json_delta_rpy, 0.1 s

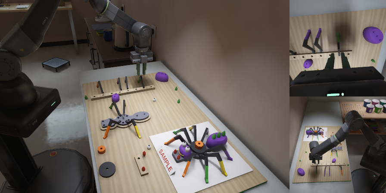R 526 362 907, 0 -1 -100, 85 52 0, 21. Base. Camera 708 -548 1399, -14 81 -57, 98 19 2

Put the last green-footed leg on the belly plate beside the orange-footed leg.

{"arm": {"position": {"x": 0.0, "y": 3.8, "z": 0.0}}}
